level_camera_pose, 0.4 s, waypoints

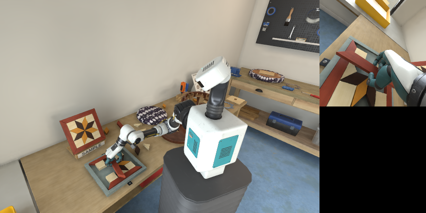R -221 826 737, -1 100 0, -80 -1 -60, 14, tips 17 26 107, 17 66 108, 6 45 62, -10 43 55, -22 42 51. Base. Camera 884, 3 48 88, 100 -7 0
R445707434499600500420499440014t500500500i500500500m500500500r500500500l500500500 B500500500

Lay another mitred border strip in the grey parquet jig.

R445706434499600500420499440000t501507498i501494497r500499500l501499501 B431449537
